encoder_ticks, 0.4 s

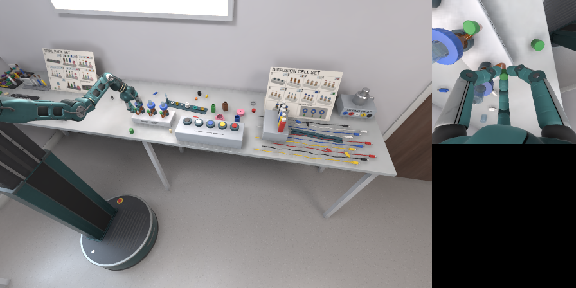R joints -88 39 54 -34 -72 -120, 154 543 119, 0 0 -100, -85 -53 0, 14, tips 0 -15 152, 12 7 153, -14 8 152. Torso joints 835. Base. Camera 888 -295 986, -16 60 -79, 98 21 -3
1042,2494,2667,1660,1228,688,14,0,-15,152,12,7,153,-14,8,152,835,0,0,2048

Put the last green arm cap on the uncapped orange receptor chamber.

1042,2494,2666,1660,1229,689,24,0,-20,152,18,10,153,-19,10,152,835,0,0,2048
